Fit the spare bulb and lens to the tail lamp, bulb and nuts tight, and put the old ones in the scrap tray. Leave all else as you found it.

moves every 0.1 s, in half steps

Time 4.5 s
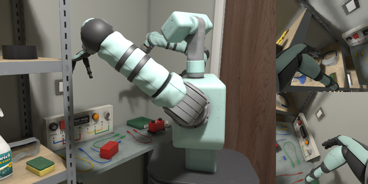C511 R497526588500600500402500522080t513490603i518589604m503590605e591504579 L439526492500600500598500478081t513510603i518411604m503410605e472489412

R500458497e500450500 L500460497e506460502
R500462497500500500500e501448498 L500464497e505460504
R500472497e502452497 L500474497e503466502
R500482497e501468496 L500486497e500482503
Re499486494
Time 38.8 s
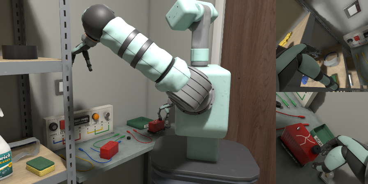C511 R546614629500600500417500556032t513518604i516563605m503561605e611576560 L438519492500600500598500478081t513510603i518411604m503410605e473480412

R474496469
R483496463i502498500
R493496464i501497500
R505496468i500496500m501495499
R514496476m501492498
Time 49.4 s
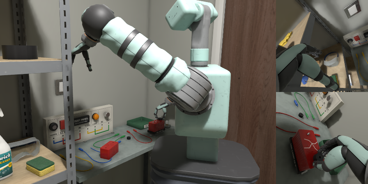C511 R541614628500600500402500518023t513522604i518557605m503557605e608570568 L438519492500600500598500478081t513510603i518411604m503410605e473480412

Rt500497500i500504500m500504500
hold
hold
Rt500498500
R501496498500506500500
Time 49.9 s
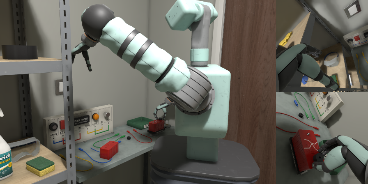C511 R541614628500600500402500518029t513519604i518561605m503561605e608570568 L438519492500600500598500478081t513510603i518411604m503410605e473480412

R501498498500546500500
R500498497500586500500e522518466
R501494496500604500500
R500494497502608501500i499500500e485544470
R500496500502610501500
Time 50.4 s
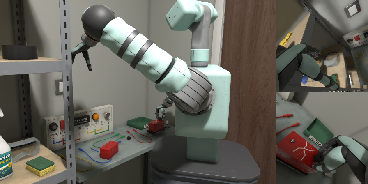C511 R541614628500600500447500585030t513518604i518561605m503561605e610576561 L438519492500600500598500478081t513510603i518411604m503410605e473480412

R500496500502610501500e433566485
R500496500501610498500
R500498500501610498500
R500496500501610498500
R501496498498602499500
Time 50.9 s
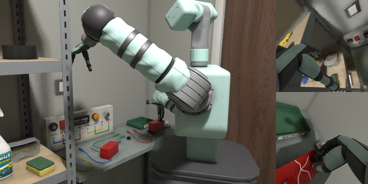C511 R541614629499600501546500589030t513518604i517561605m503561605e584594557 L438519492500600500598500478081t513510603i518411604m503410605e473480412

R499498494498564499500
hold
R502498497500504497500
Rt500502500i500497500m500498500
Rt500508500i500492500m500492500
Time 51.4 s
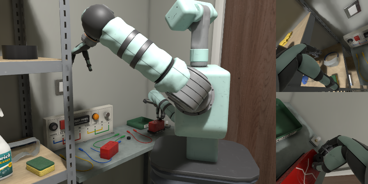C511 R541614628500600500562500578028t513519604i517559605m503560605e570598555 L438519492500600500598500478081t513510603i518411604m503410605e473480412

Rt500502500i500499500m500499500
Rt500506499i500497499m500498499
Rt501509498i500496499m500499499
Rt501511497i500494498
Rt501511497i500494498m500497499
Ri500494498
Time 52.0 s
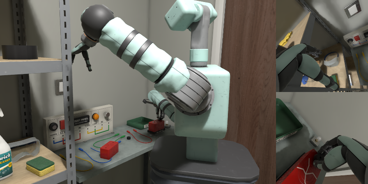C511 R540614628500600500562500579019t513524604i518555604m503556604e570598555 L438519492500600500598500478081t513510603i518411604m503410605e473480412

R504496498500492500500i500494499m500497500
R503496500500454500500
R503496500500414500500e637456517
R505496497500394500500
R505496497500390500500t499511497i500496499
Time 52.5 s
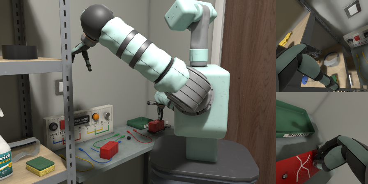C511 R540614628501600500513500599018t514524604i518554605m503555605e593590558 L438519492500600500598500478081t513510603i518411604m503410605e473480412

R502496497499388502500
R502496497499388502500
R504496498500390503500e556432519
R504496498500390503500
R503496500502390501500e503458535
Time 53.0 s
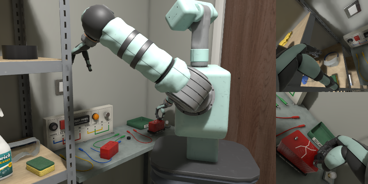C511 R540614627501600500421501562018t514524604i518554605m503556605e612570564 L438519492500600500598500478081t513510603i518411604m503410605e473480412

R504496501502398501500
R502492501500436503500
R500488500
R500490500500496500500
Rt498509498i499494498m501497498
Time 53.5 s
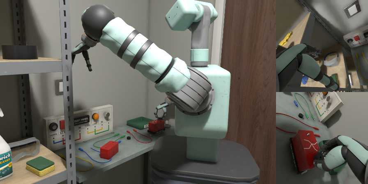C511 R541613628500600500402500518018t514524604i518555605m503556605e610566570 L438519492500600500598500478081t513510603i518411604m503410605e473480412

hold
hold
R501482498
R498470496500504500500
R487472484500512500500
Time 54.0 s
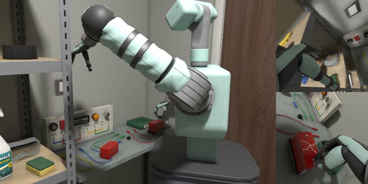C511 R540610627500600500402500519018t512524604i518554605m504556604e611565570 L438519492500600500598500478081t513510603i518411604m503410605e473480412

R476480473500524500500t502510497i499496499
R461486459500538500500e509504489
R447490448500548500500
R442494444500552500500
R441498443500552503500e478530498
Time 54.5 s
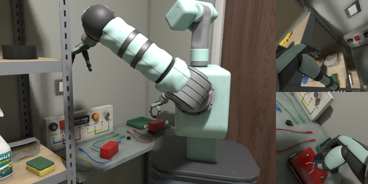C511 R529608616501600500415501552018t513525604i517555605m504556604e612565569 L438519492500600500598500478081t513510603i518411604m503410605e473480412

R441504445500552503500e464548497
R444514448499552502500e450556496
R451536453499548502500e443564488
R457558458502542501500
R463572463500536500500
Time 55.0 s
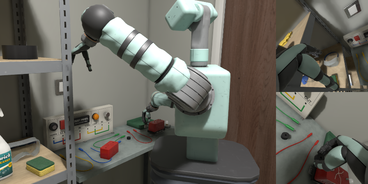C511 R515616603500600500447500585018t513525604i517555605m504556604e599581565 L438520492500600500598500478081t513510603i518411604m503410605e473480412

R468574467500532500500
R477570474500522500500
R487560484500512500500
R496542492500506500500
R501524496t501506498i500496499m500497499
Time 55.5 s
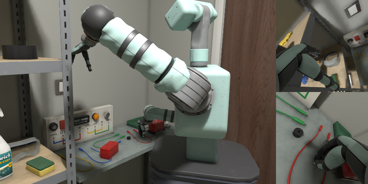C511 R509634597500600500463500593018t513525604i517555605m504556604e590592556 L438519492500600500598500478081t513510603i518411604m503410605e473480412

R503510500t500502500i500499500m500499500
Rt500499500i500501500m500501500
Rt500499500i500502500m500502500
Rt500499500i500502500m500502500
Rt500498500i500503500m500503500
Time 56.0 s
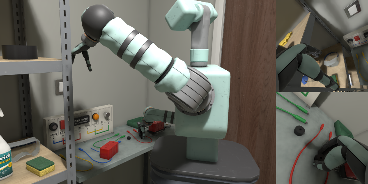C511 R509636598500600500463500593022t513523604i517556605m503558605e590592556 L438519492500600500598500478081t513510603i518411604m503410605e473480412

Rt500497500i500503500m500503500
Rt500496500m500501500
Ri500502500m500501500
Ri500502500
Rt500498500
hold
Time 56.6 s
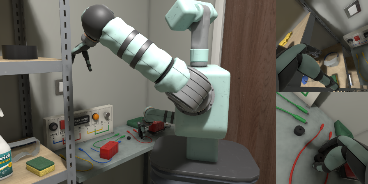C511 R509636598500600500463500593030t512518604i518561605m503561605e590592556 L438519492500600500598500478081t513510603i518411604m503410605e473480412

hold
R502478497
R504456498t500496500i500504500m500504500e505492509
R507438503502496501500t500491500i500509500m500509500
R513426510500494500500t500486500i500514500m500514500
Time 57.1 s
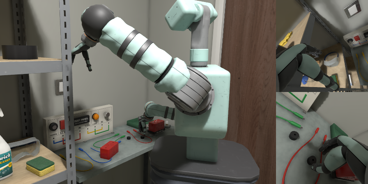C511 R510626598500600500461500592041t512513604i518567605m503566605e591591558 L438519492500600500598500478081t513510603i518411604m503410605e473480412

R520414516500492500500t500483500i500517500m500517500
R528412522500488500500t500486500i500514500m500514500
R538428530500484500500i500508500
R545448536500482500500
R557470548500476500500
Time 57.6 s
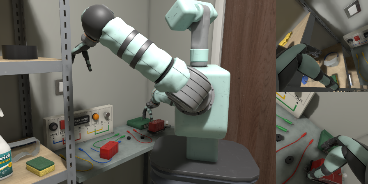C511 R519608607500600500449500586073t512496604i518583605m503582605e600581565 L438519492500600500598500478081t513510603i518411604m503410605e473480412

R565486557500472500500
R569498558500470500500
R564504554502472501500
R549508541503478500500
R533510526501486498500
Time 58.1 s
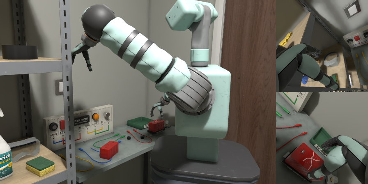C511 R535610622500600500429500571073t512496604i518583605m503583605e612570565 L438519492500600500598500478081t513510603i518411604m503410605e473480412

R517506511
R506500502
R501498498502500501500
hold
hold
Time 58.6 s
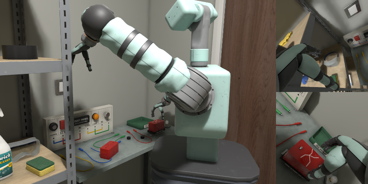C511 R536610623499600500428499570073t512496604i518583605m503583605e613570564 L438519492500600500598500478081t513510603i518411604m503410605e473480412

R495508491
R488522486t500505500i500497500m500496500
R490530487t500510500i500491500m500491500
R495530491t500513500i500488500m500487500
R498528493t500506500i500490500m500493500
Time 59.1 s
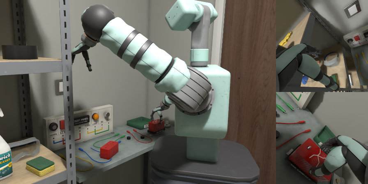C511 R534618621500600500428499570054t512506604i518573605m503573605e611574562 L438519492500600500598500478081t513510603i518411604m503410605e473480412

R500524497t500505500i500495500m500495500
R501514498t501506500i500498500m500499500
Rt501516499i500493500m500496500
Rt502525497i500487499m500493499
Rt501526496i500485499m500492499
R501498498t501526495i499483498m500490498
hold
R501494498
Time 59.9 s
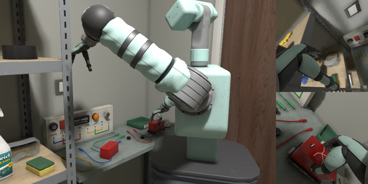C511 R534621621499600500428499570049t513509604i517571605m503572605e610576561 L438519492500600500598500478081t513510603i518411604m503410605e473480412

R501480498i500483498
R501460498
R501444496500500500500t502523496i500484498
R501438496t501521497i500486499m500491499
R501436496t501519497i500487499m500492499e508472516
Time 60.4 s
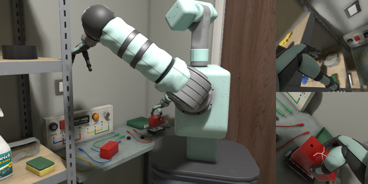C511 R534610621500600500428500570049t513509605i518571605m503572605e612570564 L438519492500600500598500478081t513510603i518411604m503410605e473480412

R500440500t501517497i500489499m500493499e505474517
R497456507t501516498e498478519
R492470519t501517498e490484522
R485482542t501523496i499485498m501491499e472490532
R474492561t502526495i499484498e455496541
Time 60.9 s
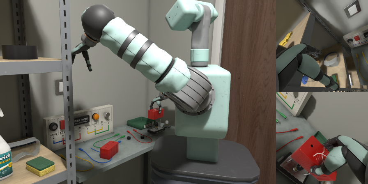C511 R532601626500600500428500570050t512509604i518571605m503571605e610565570 L438519492500600500598500478081t513510603i518411604m503410605e473480412

R466504578
R463516588
R462524590t501524496
R464530587t501522497i500486499m500492499
R466536581t501519497i500488499m500493499
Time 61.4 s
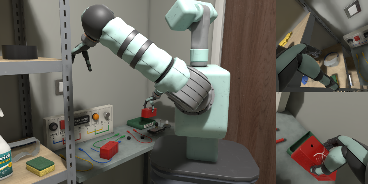C511 R521606649500600499428500570049t512509604i518571605m504571605e590565582 L438519492500600500598500478081t513510603i518411604m503410605e473480412

R471542572t501516498i500490499m500494499
R480538551503500500500t501515498i500491499
R488528528
R494514511t501517498i499489499
R499502502t501521497i499487499m500492499
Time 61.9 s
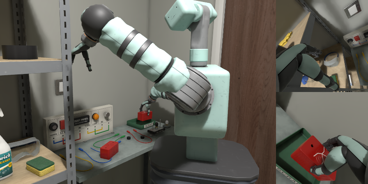C511 R515616662500600500428500569050t512509604i518571605m504571605e573567586 L438519492500600500598500478081t513510603i518411604m503410605e473480412

Rt502524496i499485499m500491499
Rt502525495i500484498
R502498497t502525496
R502512497t502524496i500485498
R502526497500502500500t502522497i499486499
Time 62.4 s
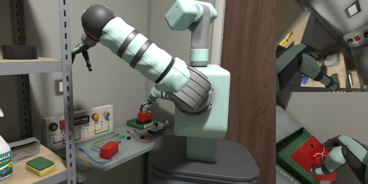C511 R516617662500600500428500569049t512509604i518570605m504571605e573567585 L438519492500600500598500478081t513510603i518411604m503410605e473480412

R502534497t502520497i499489499m500493499
R502538497t501517498i499490499m500494499
R502530497t501516498i500491499m500495499
R501518496t500512499i500493500m500496499
R501506496t500504500i500498500m500498500
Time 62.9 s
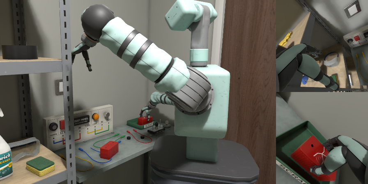C511 R516627662500600500429500570050t513508604i518571605m504571605e569570584 L438519492500600500598500478081t513510603i518411604m503410605e473480412

Rt500499500i499500500m500500501
Rt500499500i500501500m500501500
Rt500499500i500502500m500502500
R501496498t500498500i500503500m500503500
Rt500493500i500505500m500505500
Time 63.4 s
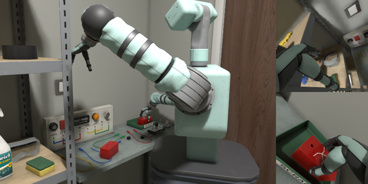C511 R516627662500600500429500570056t513505604i517574605m503574606e569570584 L438519492500600500598500478081t513510603i518411604m503410605e473480412

Rt500493500i500506500m500506500
Rt500495500i500504500m500504500
hold
hold
hold
R502476497t500501500
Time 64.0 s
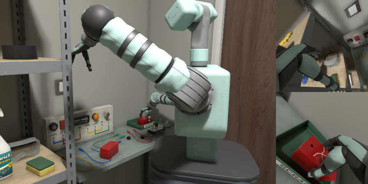C511 R516627662500600500429500570067t513499604i517579605m503579606e569570584 L438519492500600500598500478081t513510603i518411604m503410605e473480412

R502458497500502500500
R505456491500504500500
R508462481500510500500t500503500i500497500m500498499
R517466465500522500500t500508500i500492500m500492499
R526466449500532500500t500512500i500488500m500488500e566508478
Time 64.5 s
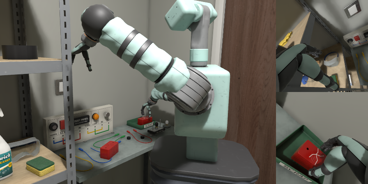C511 R518617657500600500438500578057t513504604i517574605m503574605e579568583 L438519492500600500598500478081t513510603i518411604m503410605e473480412

R530466437500540500500t500512500i500488500m500488500
R533466429499546502500t500501500i500499500m500498500
R533466427499548502500t500507500i500496500m500498500
R535468428497548500500t500501500m500498500
R536476426498548499500t500504500i500495500m500495500
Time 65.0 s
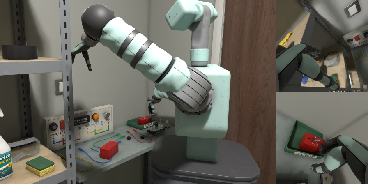C511 R528608638500600500477500597039t513514605i517565605m503566605e595572576 L438519492500600500598500478081t513510603i518411604m503410605e473480412

R537486425498550499500t500501500i500499500m500499500
R535496428498550499500t501511498i500493499m500497499
R532504434498546499500t500501500i500499500m500498500
R525508446500534500500t500505499i500496499
R517510463498524499500t500497501i500502501
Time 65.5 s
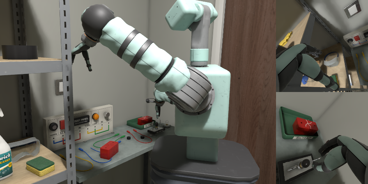C511 R536609622499600501516499599030t513519604i517560605m503562605e599580566 L438519492500600500598500478081t513510603i518411604m503410605e473480412

R508506481i500501500
R503500493498504499500
Rt500499500
hold
R500500497
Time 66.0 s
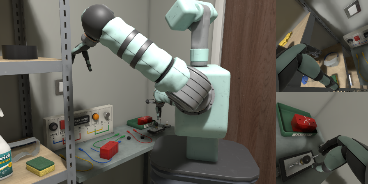C511 R537610621500600500520500598033t513516605i517562605m504562605e598582565 L438519492500600500598500478081t513510603i518411604m503410605e473480412

R493512499
R487526500
R487532500
R493532499t500503500i500498500m500497500
R498530499t500509500i500492500m500492500
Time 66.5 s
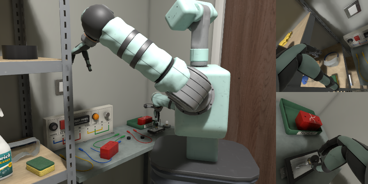C511 R534618621500600500519500598030t513518605i517561605m504561605e596584564 L438519492500600500598500478081t513510603i518411604m503410605e473480412

R501526498t500502500i500498500m500499500
R501514498t500508498i500495499m500498499
Rt500499500i500497500m500496500
R501498498m500496500
Ri500502501m500496501
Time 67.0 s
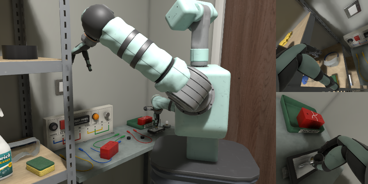C511 R534621621500600500519500598022t513520605i517556605m504555605e596584563 L438519492500600500598500478081t513510603i518411604m503410605e473480412

Rt500503500i500499500m500500499
Rt501511497i500494498m500498499
R502496497500494500500t501518495i500488497m500496498
R502496497500464500500t502520494i500488496m500494498
R502494497500430500500t501519494i500488496m500493498
R502494497500414500500t500519494i499488496
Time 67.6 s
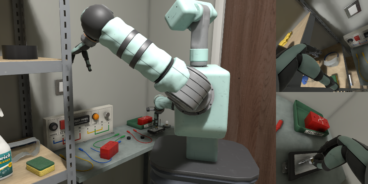C511 R534622621501600500493500600017t515524604i518553605m503554605e603578565 L438519492500600500598500478081t513510603i518411604m503410605e473480412

R504494498500412503500
R504494498500412503500
R502496497500410500500
R502496497500412500500
R504496498499416502500
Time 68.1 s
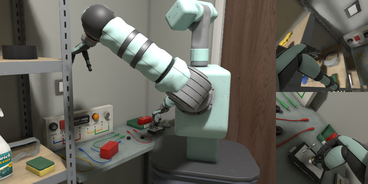C511 R534622620501600500422501562016t514525604i518553605m503554605e613554574 L438519492500600500598500478081t513510603i518411604m503410605e473480412

R504496501500418500500e483442535
R503496502502422501500
R502496501502418501500t498517494
R502496501499414502500
R502496501499436502500
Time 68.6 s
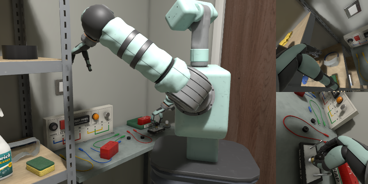C511 R534621621500600500401500490016t513525604i518553605m503554605e607554579 L438519492500600500598500478081t513510603i518411604m503410605e473480412

hold
R500496497500494500500
Rt500515495i500490497m501493497
hold
R501482498t500512497i500493498m501494498
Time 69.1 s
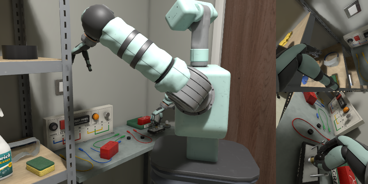C511 R534621621500600500403500478016t512524604i518553605m503554605e605555579 L438519492500600500598500478081t513510603i518411604m503410605e473480412

R501462498
R497444500500504500500
R493434505500506500500m500494497
R488432508500510500500
R482436513500514500500
